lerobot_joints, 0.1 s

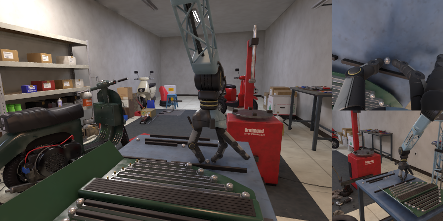R joints -16 96 -36 110 122 43 62, 472 -180 847, 0 0 -100, -99 -13 0, 21, tips 0 -23 176, 30 125 157, 0 21 178, -30 125 157. Torso joints 918. Camera 524 501 1142, 14 -97 -18, -99 -13 -2
{"j1.pos": -16.3, "j2.pos": 95.7, "j3.pos": -35.9, "j4.pos": 109.6, "j5.pos": 122.1, "j6.pos": 43.5, "j7.pos": 62.4, "grip.pos": 14, "thumb_x.pos": 0.0, "thumb_y.pos": -23.2, "thumb_z.pos": 175.9, "index_x.pos": 30.3, "index_y.pos": 124.8, "index_z.pos": 156.9, "middle_x.pos": 0.0, "middle_y.pos": 21.3, "middle_z.pos": 178.5, "ring_x.pos": -30.3, "ring_y.pos": 124.6, "ring_z.pos": 157.2, "t1.pos": 918.1}

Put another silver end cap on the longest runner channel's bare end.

{"j1.pos": -16.3, "j2.pos": 95.9, "j3.pos": -35.8, "j4.pos": 109.3, "j5.pos": 122.4, "j6.pos": 43.4, "j7.pos": 62.4, "grip.pos": 14, "thumb_x.pos": 0.0, "thumb_y.pos": -23.3, "thumb_z.pos": 176.2, "index_x.pos": 30.3, "index_y.pos": 125.0, "index_z.pos": 156.5, "middle_x.pos": 0.0, "middle_y.pos": 21.4, "middle_z.pos": 178.4, "ring_x.pos": -30.3, "ring_y.pos": 124.3, "ring_z.pos": 157.5, "t1.pos": 916.8}
